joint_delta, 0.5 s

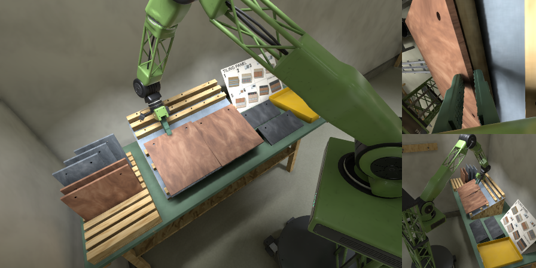R joints -3 47 98 14 59 -70, 805 91 140, -39 19 -90, 80 -41 -43, 17. Torso joints 721. Camera 248 541 712, 48 -59 -65, -84 -52 -15

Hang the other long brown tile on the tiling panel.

R500500505499484499483
